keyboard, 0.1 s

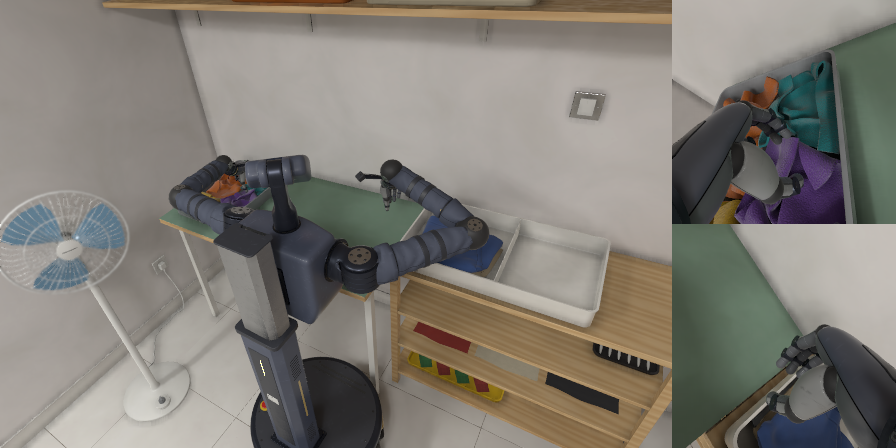R 103 877 1266, 0 100 0, 6 0 100, 32, tips 15 24 124, 21 70 125, 4 70 125, -12 71 121, -28 72 109. L -512 1023 1709, 10 99 5, -11 6 -99, 47, tips 15 -16 124, 23 -78 126, 6 -78 125, -10 -41 66, -21 -39 60. Base. Camera 1880, -6 60 80, 100 9 0

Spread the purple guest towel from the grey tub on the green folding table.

L> f2 s3 i1 e3
